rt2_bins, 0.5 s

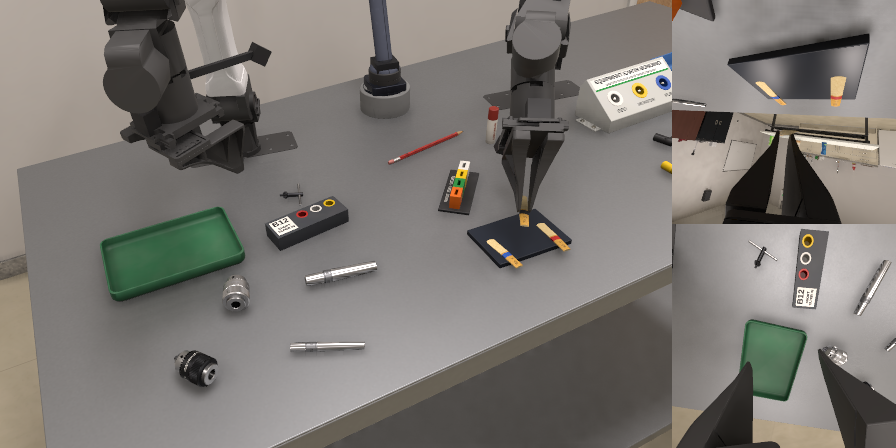R 334 -346 154, -4 5 -100, 84 55 0, 75. L 469 42 71, 71 -32 -63, 40 92 -2, 11. Camera 1050 -351 566, -77 17 -61, 26 96 -6

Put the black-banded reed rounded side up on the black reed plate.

0 128 128 128 128 128 128 0 121 133 90 134 138 130 220
